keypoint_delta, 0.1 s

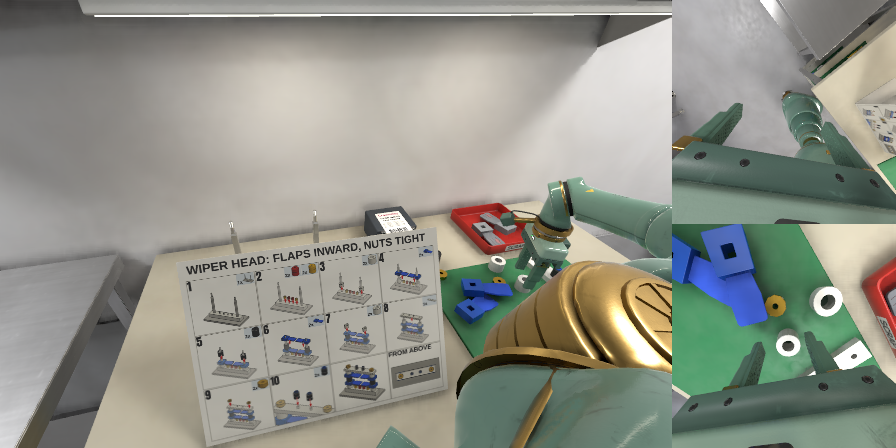R 451 513 514, -4 100 0, 20 1 98, 56. L -484 169 -67, 0 100 0, 66 0 75, 110. Base. Head -49 35. Camera 570, 0 58 81, 100 0 0

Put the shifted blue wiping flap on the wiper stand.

R475474496468494494470500504 L500500500 B500500500 E501500
